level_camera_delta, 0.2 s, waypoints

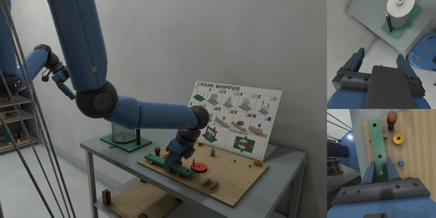R 26 420 772, -35 89 30, 66 0 76, 31. L -413 219 1120, 55 81 19, -20 35 -92, 94. Base. Camera 453, 0 27 96, 100 0 0

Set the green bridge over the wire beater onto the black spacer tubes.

R499479501500500500469 B500500500
